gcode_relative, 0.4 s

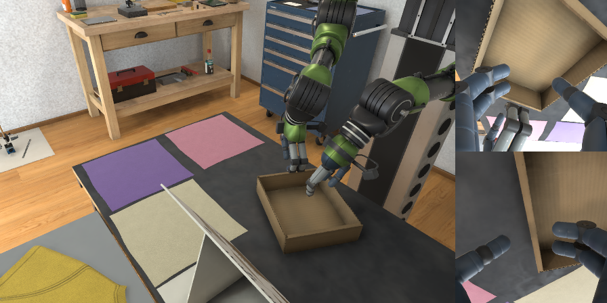R 452 28 78, 4 9 -99, 39 92 10, 44, tips 0 -31 129, 12 30 130, -12 30 131. L 474 159 117, 4 -26 -97, 99 15 0, 50, tips 0 34 145, 12 -33 147, -12 -33 147. Base. Camera 962 540 617, -43 -70 -58, -86 51 1

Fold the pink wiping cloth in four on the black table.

T1 G91 G1 X-2.5 Y1.6 Z1.2 A-0.1 B-0.2 C0.0 S43.9
T2 G91 G1 X-2.7 Y1.7 Z1.0 A-0.1 B-0.1 C0.0 S49.2
M100 (base) 17.5 -13.4 0.0
